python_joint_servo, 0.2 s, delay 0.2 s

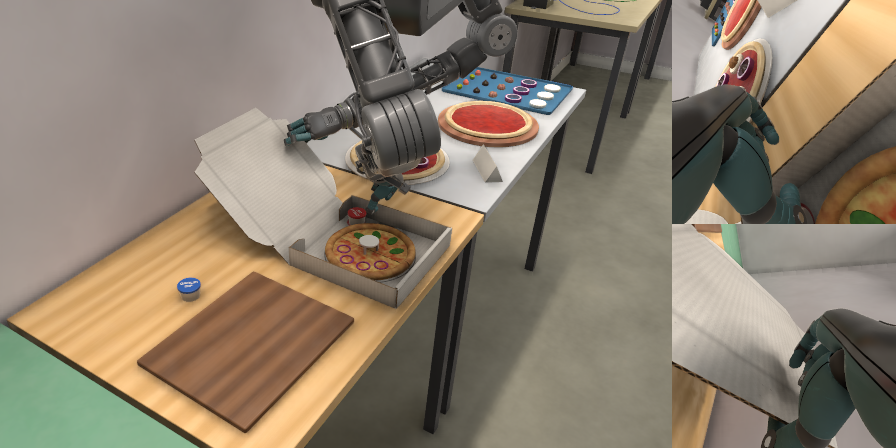R joints -34 21 -36 107 -40 14 -18, 269 19 140, 82 26 -51, -4 91 41, 29, tips 16 16 107, 16 77 107, 6 43 74, -10 41 66. L joints -47 34 -45 115 7 -24 -61, 15 41 44, 30 -3 -95, 13 99 0, 28, tips 16 -17 108, 16 -77 107, 6 -43 70, -10 -41 62. Torso joints 562. Base. Camera -420 1196 811, 36 -75 -55, -90 -43 0
right.servo_j([-0.587, 0.363, -0.622, 1.873, -0.695, 0.248, -0.308])
right.gripper.move(0.029)
right.move_thumb(0.016, 0.016, 0.107)
right.move_index(0.016, 0.077, 0.107)
right.move_middle(0.006, 0.043, 0.074)
right.move_ring(-0.010, 0.041, 0.066)
left.servo_j([-0.822, 0.593, -0.786, 2.004, 0.125, -0.423, -1.062])
left.gripper.move(0.028)
left.move_thumb(0.016, -0.017, 0.108)
left.move_index(0.016, -0.077, 0.107)
left.move_middle(0.006, -0.043, 0.070)
left.move_ring(-0.010, -0.041, 0.062)
torso.move(0.562)
base.move(0.000, 0.000, 0.000)

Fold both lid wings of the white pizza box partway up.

right.servo_j([-0.331, 0.388, -0.728, 1.624, -0.595, 0.213, -0.103])
right.move_index(0.016, 0.078, 0.107)
right.move_middle(0.006, 0.044, 0.075)
right.move_ring(-0.010, 0.040, 0.066)
left.servo_j([-0.833, 0.800, -0.725, 2.200, 0.225, -0.365, -1.021])
left.gripper.move(0.030)
left.move_thumb(0.016, -0.016, 0.106)
left.move_index(0.016, -0.078, 0.107)
left.move_middle(0.006, -0.044, 0.074)
left.move_ring(-0.010, -0.041, 0.066)
